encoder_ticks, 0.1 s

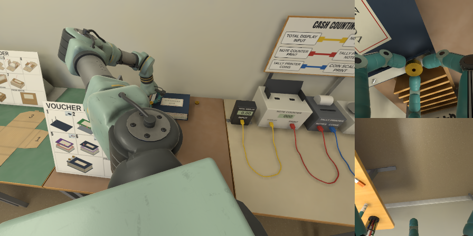R joints 38 106 -57 81 -101 89 105, 245 -707 199, 0 0 -100, 90 44 0, 142, tips 0 -101 134, 88 51 134, -88 50 134. L joints 75 112 -111 82 -96 66 -163, 113 720 64, 0 -1 -100, -37 -93 1, 29, tips 0 23 131, 20 -11 131, -20 -10 132. Torso joints 408. Base. Head 72 47. Camera 47 75 642, 21 64 -74, 95 -32 0
2480,3251,1399,2970,902,3060,3239,142,0,-101,134,88,51,134,-88,50,134,2905,3317,783,2985,953,2804,188,29,0,23,131,20,-11,131,-20,-10,132,408,0,0,2048,2862,2586

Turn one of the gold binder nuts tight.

2480,3251,1399,2970,902,3060,3239,142,0,-101,133,87,50,134,-88,50,134,2905,3317,785,2984,952,2807,260,32,0,24,132,20,-11,132,-21,-12,133,408,0,0,2048,2860,2586
